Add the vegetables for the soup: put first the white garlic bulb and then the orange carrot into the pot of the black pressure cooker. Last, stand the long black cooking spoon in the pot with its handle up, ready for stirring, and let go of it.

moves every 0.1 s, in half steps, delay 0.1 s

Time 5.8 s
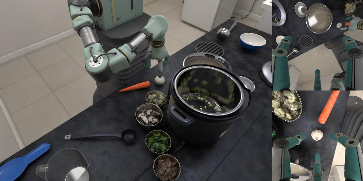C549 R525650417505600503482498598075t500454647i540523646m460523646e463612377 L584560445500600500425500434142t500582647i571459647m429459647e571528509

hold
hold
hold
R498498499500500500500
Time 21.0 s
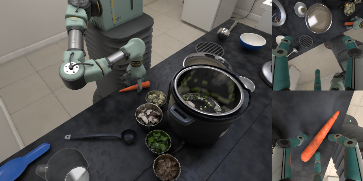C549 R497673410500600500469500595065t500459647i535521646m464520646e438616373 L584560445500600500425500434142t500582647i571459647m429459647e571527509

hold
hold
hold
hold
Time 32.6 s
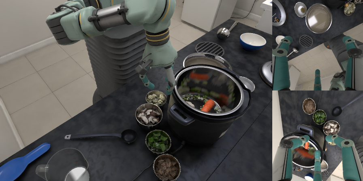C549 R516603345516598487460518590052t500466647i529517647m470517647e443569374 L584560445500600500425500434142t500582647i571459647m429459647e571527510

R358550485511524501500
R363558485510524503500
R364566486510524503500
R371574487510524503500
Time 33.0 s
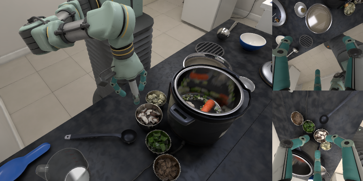C549 R493611342514599491473513595052t500466647i529517647m470517647e422575372 L583560445500600500425500434142t500582647i571459647m429459647e571527509

R375582487511524501500
R380588487511524501500
R385594486510524503500
R390600489510524503500
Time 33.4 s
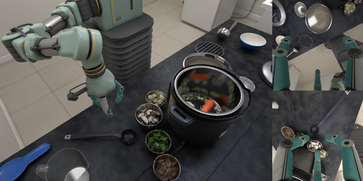C549 R472625339513599495486507599052t500466647i529517647m470517647e404584374 L583560445500600500425500434142t500582647i571459647m429459647e571527509

R398602491510524503500
R413594492508522502500
R431576492506518501500
R458548498
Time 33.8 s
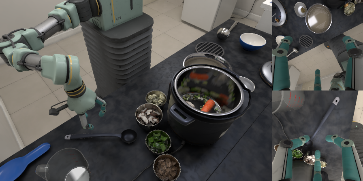C549 R455641337511599499499501600052t500466647i529517647m470517647e391592378 L583560445500600500425500434142t500582647i571459647m429459647e571528509

R479522500
hold
hold
hold
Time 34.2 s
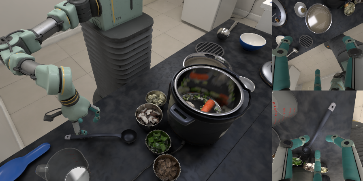C549 R450648337511599500504500600052t500466647i529517647m470517647e388594380 L584560445500600500425500434142t500582647i571459647m429459647e571528509

hold
hold
hold
R504496502
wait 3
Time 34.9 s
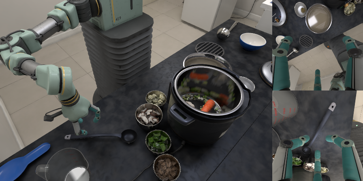C549 R450648337511599500504500600052t500466647i529517647m470517647e388594380 L583560445500600500425500434142t500582647i571459647m429459647e571528509

hold
R502522505
R502550505
R501588507
R502606505500502500500
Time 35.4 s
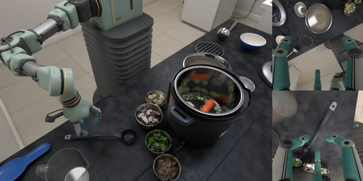C549 R450651337510599500504500600052t500466647i529517647m470517647e388595380 L583560445500600500425500434142t500582647i571459647m429459647e571528509

R502602505
R500580504
R500548504
hold
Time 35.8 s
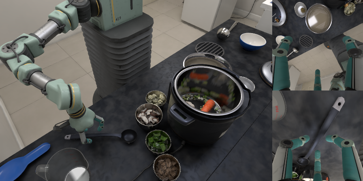C549 R451667337510599500505499600052t500466647i529517647m470517647e389600380 L583560445500600500425500434142t500582647i571459647m429459647e571528509

hold
hold
hold
Rt500510500i493496500m507496500
Rt500508502m507496501
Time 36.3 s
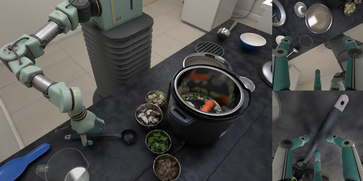C549 R451670337511599500505500600052t500466647i529517647m470517647e389602380 L583560445500600500425500434142t500582647i571459647m429459647e571528509

R499496502t500512499i493496500m507496500
Rt500514497i495497500m506497500
Rt500515495
Rt500514496
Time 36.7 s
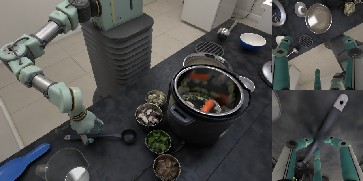C549 R451670337510599500505500600032t500479646i522513647m478513647e389602380 L583560445500600500425500434142t500582647i571459647m429459647e571528509

Rt500512497i497498500m503497499
Rt500511497i495495498m504494497
Rt500512496i494491497m505490496
Rt500513495i493488496m506487496
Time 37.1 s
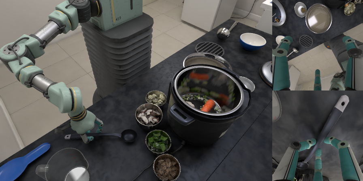C549 R451670337510599500505500600027t500487646i521515648m479515647e389601380 L583560445500600500425500434142t500582647i571459647m429459647e571528509

Ri493485495m507485495
hold
hold
R501478503
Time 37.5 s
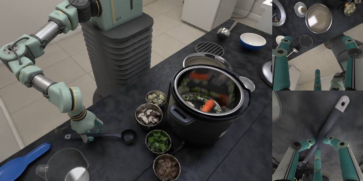C549 R451670337510599500505500600026t500485648i520513647m479512647e389601380 L583560445500600500425500434142t500582647i571459647m429459647e571528509

R501454503
R504416502498498499500
R504382502498494499500
R505360503495486502500
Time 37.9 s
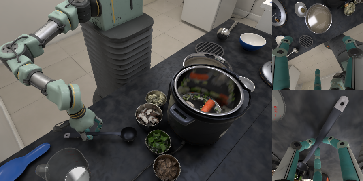C549 R451665337510599500505500600026t500484648i520512647m480511647e388600380 L583560445500600500425500434142t500582647i571459647m429459647e571528509

R507350504494476503500
R512348504490468506500
R516348504489466508500
R523348503488464509500
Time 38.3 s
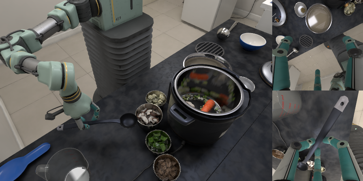C549 R452642337509600497494503600026t500484648i520512647m480511647e389592379 L583560445500600500425500434142t500582647i571459647m429459647e571528509

R528348504488464509500
R538350505486464509500
R546352504485464510500
R557358504485462510500
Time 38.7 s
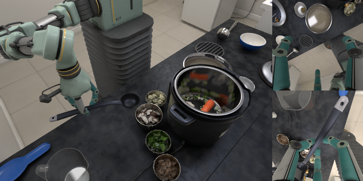C549 R456618337506600492474509596026t500484648i520512647m480511647e396582377 L583560445500600500425500434142t500582647i571459647m429459647e571528509

R569364503484462509500
R583372502484462509500
R595382501481464510500
R608398502481464510500
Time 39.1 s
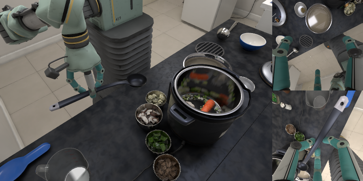C549 R466597336503599484453515587026t500484648i520512647m480511647e408567376 L583560445500600500425500434142t500582647i571459647m429459647e571527509

R622414502479462509500
R633434501477462508500
R640452501477460508500
R646472499477460508500
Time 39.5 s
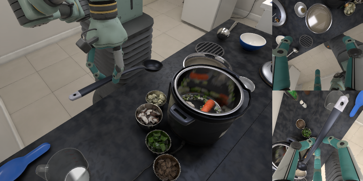C549 R485582335502597475435521574026t500484648i520512647m480511647e426554378 L584560445500600500425500434142t500582647i571459647m429459647e571527509

R648486500477460506500
R649500498475460505500
R648508500475460505500
R646514499473460504500
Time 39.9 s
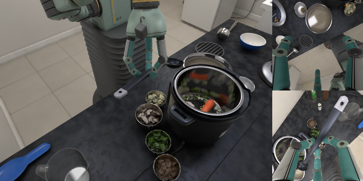C549 R512579334505592462419526552026t500484648i520512647m480511647e450552382 L584560445500600500425500434142t500582647i571459647m429459647e571527509

R646516499474460502500
R646518499474460502500
R643516500474460502500
R625516499475464500500
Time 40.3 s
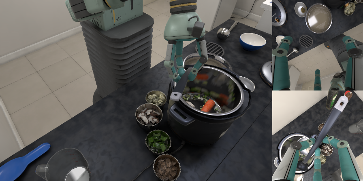C549 R533581333512587453410529532026t500484648i520512647m480511647e464555385 L584560445500600500425500434142t500582647i571459647m429459647e571527510

R598512500480470498500
R561506501488480498500
R529502502492490498500
hold
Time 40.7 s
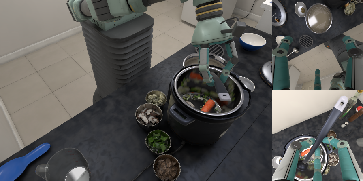C549 R551584333520582446406531512026t500484648i520512647m480511647e477559390 L584560445500600500425500434142t500582647i571459647m429459647e571527510

R497498501
hold
hold
hold
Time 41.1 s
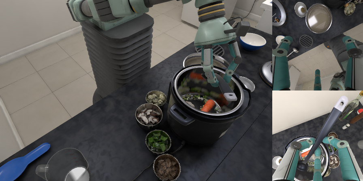C549 R552584332521581445406532510026t500484648i520512647m480511647e478559390 L584560445500600500425500434142t500582647i571459647m429459647e571527510

hold
R494498503
hold
hold
